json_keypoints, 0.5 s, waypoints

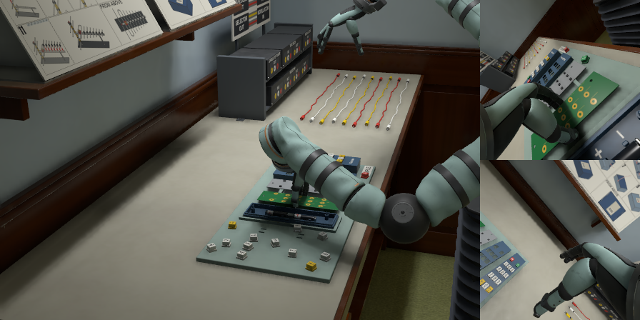R 517 -135 1095, 0 0 -100, 100 0 0, 81, tips 13 -10 103, 18 89 104, 3 90 105. L 552 170 824, 0 -2 -100, 5 100 -2, 49, tips 13 -9 104, 18 -70 105, 3 -70 105. Base. Camera 284 1442 1429, 28 -89 -37, -96 -30 -2
{"right": {"points": [517.3, -135.2, 1214.8, 466.7, -135.2, 1094.9, 567.3, -135.3, 1094.6], "thumb": [12.6, -10.3, 103.3], "index": [17.8, 89.0, 104.3], "middle": [3.4, 89.6, 105.3]}, "left": {"points": [552.2, 172.0, 944.0, 553.2, 204.1, 823.4, 550.1, 135.6, 824.6], "thumb": [12.6, -8.8, 104.4], "index": [17.7, -69.8, 105.3], "middle": [3.4, -70.0, 105.5]}, "base": [0.0, 0.0, 0.000]}

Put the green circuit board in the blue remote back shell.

{"right": {"points": [517.2, -135.2, 1215.0, 466.7, -135.1, 1095.2, 567.3, -135.2, 1094.9]}, "left": {"points": [552.7, 203.6, 974.0, 553.3, 228.3, 853.5, 551.4, 174.6, 854.5], "thumb": [12.6, -12.5, 104.3], "index": [17.7, -68.3, 105.4], "middle": [3.2, -68.3, 105.3]}, "base": [0.1, -0.9, 0.000]}
